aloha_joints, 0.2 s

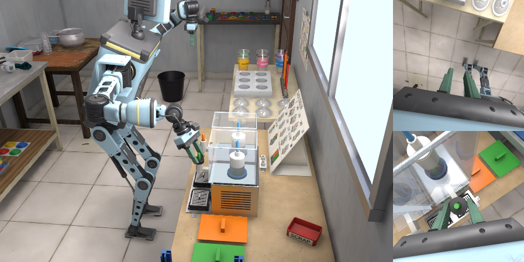R joints 109 92 -89 100 73 -61 36, 478 -614 231, 46 -20 -86, -39 -92 0, 39. L joints 143 70 -83 125 120 -111 62, 333 318 419, 0 0 -100, 0 -100 0, 25. Torso joints 435. Base. Camera 666 -1913 1109, -13 86 -50, 99 13 -3
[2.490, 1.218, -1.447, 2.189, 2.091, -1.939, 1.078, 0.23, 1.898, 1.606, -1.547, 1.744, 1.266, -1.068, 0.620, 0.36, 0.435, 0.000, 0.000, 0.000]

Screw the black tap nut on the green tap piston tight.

[2.481, 1.220, -1.453, 2.192, 2.084, -1.933, 1.075, 0.23, 1.898, 1.533, -1.555, 1.764, 1.097, -1.233, 1.070, 0.30, 0.437, 0.000, 0.000, 0.000]
